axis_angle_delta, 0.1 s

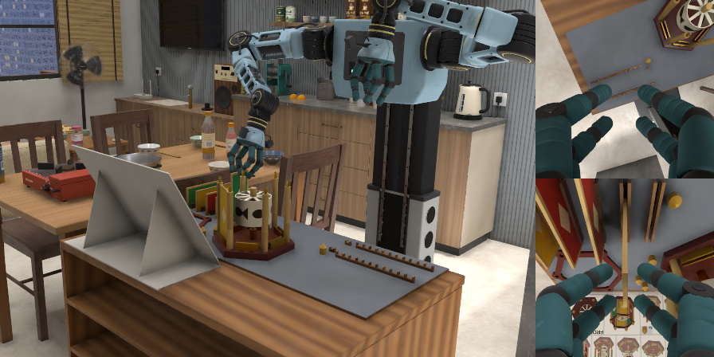R 368 -273 156, 44 0 -90, 0 100 0, 22, tips 18 -19 131, 19 20 131, -19 17 131, -19 -17 131. L 409 186 423, 16 -6 -98, -35 -94 0, 24, tips 19 20 131, 19 -20 131, -19 -20 131, -19 20 131. Base. Camera 1582 962 590, -71 -66 -25, -68 73 2

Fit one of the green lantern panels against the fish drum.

right position: 0.2 0.1 -0.2; rotation: -0.01 1.00 0.00 11.8; gripper: 2.3; thumb: 0.0 -0.1 0.0; index: 0.0 0.0 0.0; middle: 0.0 0.1 0.0; ring: 0.0 -0.2 0.0
left position: 0.0 0.0 0.0; gripper: 2.4; thumb: 0.0 -0.1 0.0; index: 0.0 0.0 0.0; ring: 0.0 0.0 0.0
base: 0.0 0.0 0.0
